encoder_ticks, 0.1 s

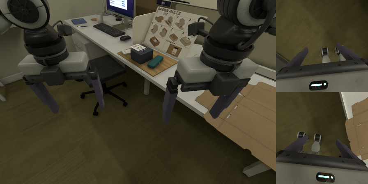R joints 109 50 -85 126 -68 98 -101, 328 -178 942, 0 0 -100, 0 -100 0, 128. L joints 105 37 -88 107 104 -97 70, 417 140 923, 0 0 -100, 0 -100 0, 128. Torso joints 252. Base. Camera 151 -11 1224, 71 -9 -70, -13 -99 0
3293,2613,1085,3487,1277,3166,900,128,3238,2473,1045,3263,3235,947,2850,128,252,0,0,2048

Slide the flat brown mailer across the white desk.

3293,2613,1084,3486,1278,3167,900,128,3238,2474,1045,3265,3235,948,2851,128,252,0,0,1966
